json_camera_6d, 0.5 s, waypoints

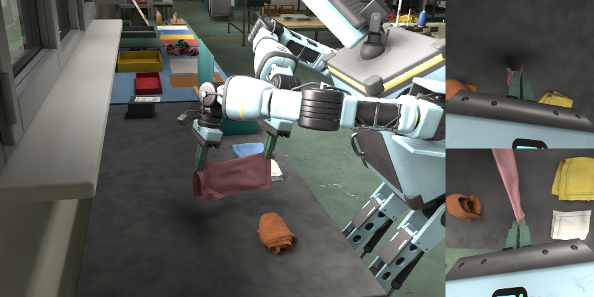R 133 17 1366, -22 93 30, -38 -37 85, 3. L -67 47 1289, -23 93 30, -37 -37 85, 3. Base. Camera 710, 2 -92 -40
{"right": {"position": [0.133, 0.017, 1.366], "rotation": [-0.898, -0.069, -0.435, -0.382, -0.366, 0.848], "gripper": 0.003}, "left": {"position": [-0.067, 0.047, 1.289], "rotation": [-0.901, -0.089, -0.424, -0.366, -0.368, 0.855], "gripper": 0.003}, "base": [0.000, 0.000, 0.000]}

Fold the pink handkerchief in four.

{"right": {"position": [0.147, 0.023, 1.355], "rotation": [-0.901, -0.062, -0.430, -0.382, -0.357, 0.852], "gripper": 0.000}, "left": {"position": [-0.053, 0.054, 1.279], "rotation": [-0.898, -0.108, -0.426, -0.366, -0.354, 0.861], "gripper": 0.000}, "base": [0.000, 0.000, 0.000]}
